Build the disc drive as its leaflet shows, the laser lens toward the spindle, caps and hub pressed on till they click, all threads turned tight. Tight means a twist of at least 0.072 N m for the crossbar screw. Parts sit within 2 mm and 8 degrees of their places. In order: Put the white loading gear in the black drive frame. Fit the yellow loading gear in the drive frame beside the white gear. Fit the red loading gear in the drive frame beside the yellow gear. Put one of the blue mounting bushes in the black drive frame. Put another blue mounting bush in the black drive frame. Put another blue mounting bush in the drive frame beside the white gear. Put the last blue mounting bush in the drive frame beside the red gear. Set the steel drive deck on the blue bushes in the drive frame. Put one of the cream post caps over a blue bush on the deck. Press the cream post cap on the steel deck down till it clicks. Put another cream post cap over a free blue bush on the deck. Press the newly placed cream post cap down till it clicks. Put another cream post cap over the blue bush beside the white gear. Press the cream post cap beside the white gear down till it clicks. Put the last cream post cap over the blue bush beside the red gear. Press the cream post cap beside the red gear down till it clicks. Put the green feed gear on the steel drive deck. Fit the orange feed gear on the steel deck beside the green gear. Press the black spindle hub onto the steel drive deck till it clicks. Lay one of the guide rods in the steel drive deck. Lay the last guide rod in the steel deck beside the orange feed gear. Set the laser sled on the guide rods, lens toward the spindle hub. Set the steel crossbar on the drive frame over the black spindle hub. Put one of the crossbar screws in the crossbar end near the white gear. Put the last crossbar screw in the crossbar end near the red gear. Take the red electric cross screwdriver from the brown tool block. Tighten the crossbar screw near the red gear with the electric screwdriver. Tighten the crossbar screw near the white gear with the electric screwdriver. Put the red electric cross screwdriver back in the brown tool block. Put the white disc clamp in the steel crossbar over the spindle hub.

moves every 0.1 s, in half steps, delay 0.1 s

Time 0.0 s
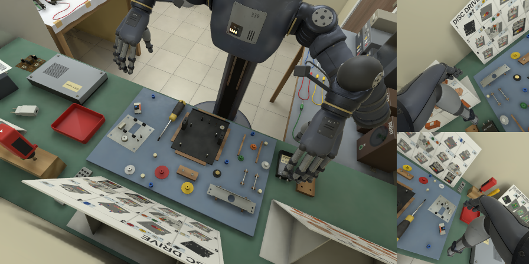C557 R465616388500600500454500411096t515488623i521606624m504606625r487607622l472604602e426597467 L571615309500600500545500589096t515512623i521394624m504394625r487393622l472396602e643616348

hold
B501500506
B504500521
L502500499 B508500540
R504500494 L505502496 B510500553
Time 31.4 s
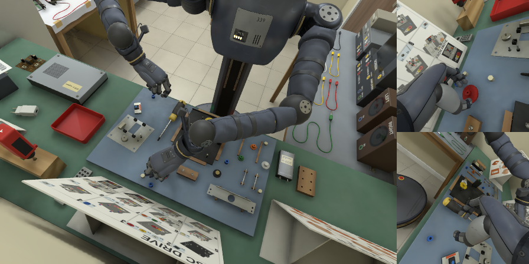C557 R477651388500600500592500460036t515521624i523572625m506572625r490540566l478539560e424598468 L486667317495600498593505537032t515477624i524430626m506429625r490460566l479461560e587622352

L500518502t500495500i500506500m500505500
L500512500t500496500i500506500m500505500
Lt500496500i500506500m500505500
L502502500t500496500i500507500m500505500
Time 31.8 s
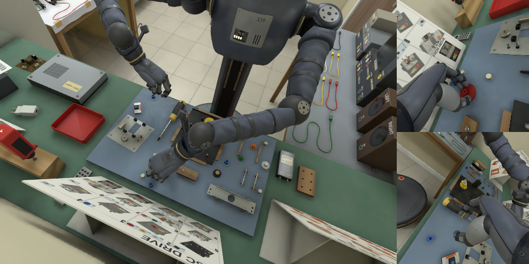C557 R477651388500600500592500460036t515521624i523572625m506572625r490540566l478539560e424598468 L486670317495600498593505537019t515471624i524438626m506436625r490460566l479461560e586624352

Lt500496500i500507500m500505500
Lt500496500i500507499m500505500
L500502500t500496500i499507499m500505500
Lt500496500m500499500
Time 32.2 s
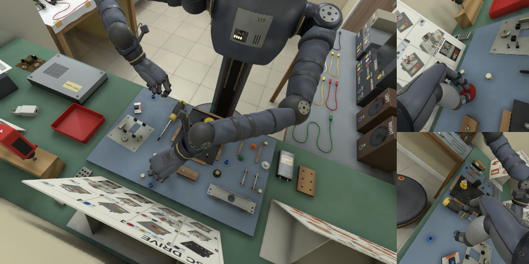C557 R477651388500600500592500460036t515521624i523572625m506572625r490540566l478539560e424598468 L486670317495600498593505537007t515466624i524446626m506442625r490460566l479461560e586624352

Lt500498499i499501499m500501499
Lt500494498i499502499m500503498r500500499l500500499
Lt501490497i499505498m499506498r500500497l500500497
Lt501492497i499505498l501500497
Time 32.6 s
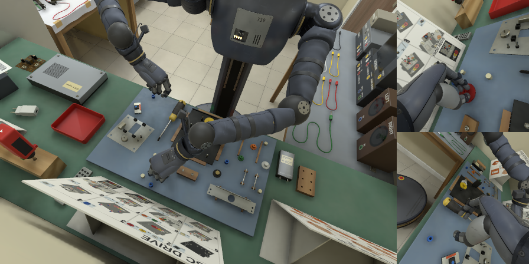C557 R477651388500600500592500460036t515521624i523572625m506572625r490540566l478539560e424598468 L486670317495600498593505537005t515465624i524446625m507442625r490460565l479461559e586624352

Lt501491497i499505498r500500497
L500496500t501492497r500500497l501499498
L500488500l500500498
L500470500t500493498i499503499r500500497l500500498
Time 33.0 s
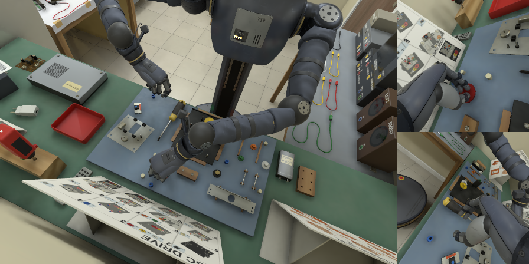C557 R477651388500600500592500460036t515521624i523572625m506572625r490540566l478539560e424598468 L486669317495600498593505538004t516464624i524447625m506443625r490460562l479460556e586624352

L503450504t500494498m500504498r500500497l500500498
L512438522l500499498
L529440547r500499498l500499498e545482479
L544456569m500503499r500499498l500499498e559492480
